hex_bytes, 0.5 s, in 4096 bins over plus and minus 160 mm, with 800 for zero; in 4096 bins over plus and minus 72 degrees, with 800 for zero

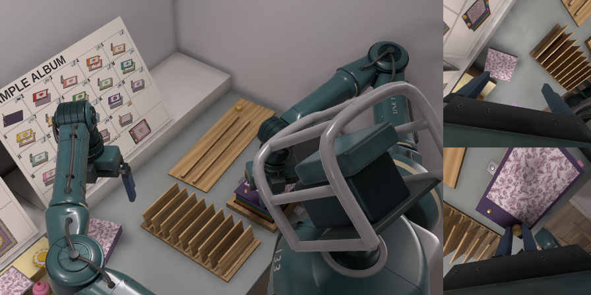R 111 970 807, -1 100 1, 97 1 23, 20. L -245 883 751, 12 99 -6, 98 -13 -12, 110. Base. Camera 1037, 0 70 71, 100 0 0

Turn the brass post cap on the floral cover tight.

8007FF8007F6804E50DD580080080080080080000D800800800
